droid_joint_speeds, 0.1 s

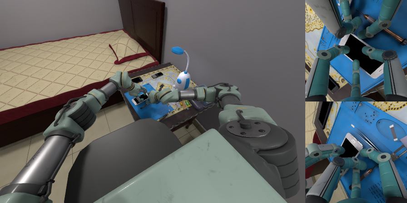R joints 46 55 -73 118 38 -70 -96, 539 -247 24, 70 11 -71, -70 -11 -71, 19, tips 0 16 122, 15 9 147, -15 10 146. L joints 71 -12 -83 43 -117 71 -171, 570 -205 31, 6 -44 -89, -92 33 -23, 33, tips 0 24 146, 22 -12 146, -22 -13 146. Torso joints 70. Camera 91 -38 598, 55 -30 -78, -47 -88 0

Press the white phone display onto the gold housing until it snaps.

[0.00, 0.00, 0.00, -0.01, 0.00, 0.01, -0.01, 0.87, 0.000, 0.000, 0.000, -0.009, -0.005, 0.001, -0.005, -0.009, 0.006, 0.05, -0.03, -0.26, -0.11, 0.33, -0.19, 0.00, 0.73, 0.000, 0.000, 0.000, 0.000, 0.000, 0.000, 0.000, 0.000, 0.000, 0.000]
